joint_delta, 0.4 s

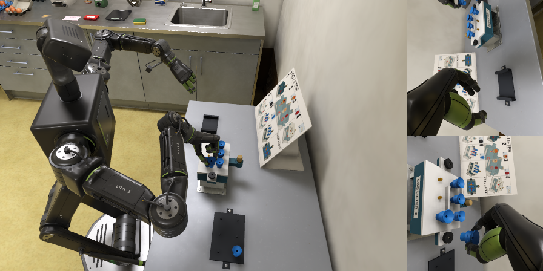R joints 84 38 -79 128 44 -96 40, 457 -125 193, 27 -42 -87, 84 54 -1, 12, tips 15 27 124, 15 63 125, 7 45 63, -10 43 56, -22 42 51. L joints 55 92 -51 124 96 -46 -50, 430 329 201, 50 18 -85, -34 94 0, 39, tips 16 -20 124, 23 -73 125, 7 -74 125, -10 -40 66, -21 -39 59. Torso joints 452. Base. Camera 333 -746 938, 11 71 -70, 99 -14 1

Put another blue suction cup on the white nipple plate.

R499330464403465439581488t502520493i503480492r500500500l500500500 L501500501501500498502499t501500500i500501500m500501500r500500500l500500500 T499 B500500500
